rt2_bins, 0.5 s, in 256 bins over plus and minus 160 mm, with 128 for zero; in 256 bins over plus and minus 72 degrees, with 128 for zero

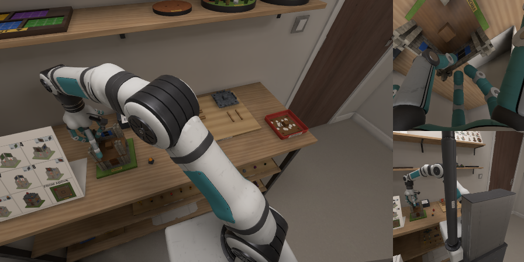R 558 421 173, 1 8 -100, 0 100 8, 19, tips 0 -18 146, 113 -36 129, 10 14 147, -10 14 146, -112 -37 129. Base. Head -18 49. Camera 16 166 716, 62 -20 -76, -30 -95 0

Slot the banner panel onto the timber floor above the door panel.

0 158 67 144 127 128 96 223 128 128 128 128 128 128 128 128 128 128 128 128 128 128 128 128 128 128 128 128
